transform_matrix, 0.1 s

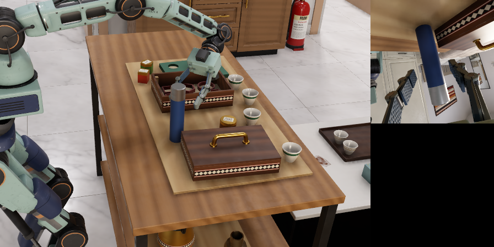R 520 -168 131, -66 -61 -43, 68 -73 0, 72. Base. Camera -19 -1404 897, 34 77 -54, 93 -38 4
matrix: 0.317 0.679 -0.662 0.520 0.296 -0.734 -0.611 -0.168 -0.901 -0.002 -0.434 0.131; gripper: 0.072
base: 0.000 0.000 0.000

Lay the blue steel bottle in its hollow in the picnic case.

matrix: 0.319 0.678 -0.662 0.503 0.298 -0.735 -0.609 -0.183 -0.900 -0.002 -0.436 0.118
